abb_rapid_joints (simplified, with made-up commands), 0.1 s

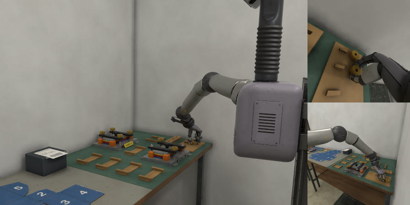R joints 111 51 -9 56 123 56 -63, 353 -629 866, 0 0 -100, -66 -75 0, 22, tips 13 22 104, 20 56 105, 6 56 105, -8 34 50. Torso joints 810. Base. Camera 106 853 1307, 31 -94 -15, -95 -31 2
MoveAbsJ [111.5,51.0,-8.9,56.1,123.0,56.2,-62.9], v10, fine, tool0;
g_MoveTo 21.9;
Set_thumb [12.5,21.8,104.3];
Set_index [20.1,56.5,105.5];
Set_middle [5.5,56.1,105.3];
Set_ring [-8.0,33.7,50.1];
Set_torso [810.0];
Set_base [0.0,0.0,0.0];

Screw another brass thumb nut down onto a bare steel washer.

MoveAbsJ [112.8,50.9,-9.5,56.9,122.7,56.6,-62.7], v60, fine, tool0;
g_MoveTo 7.1;
Set_thumb [14.4,35.8,100.1];
Set_index [18.9,48.5,103.5];
Set_middle [5.2,48.3,102.4];
Set_ring [-8.0,33.7,49.0];
Set_base [0.1,0.1,0.0];
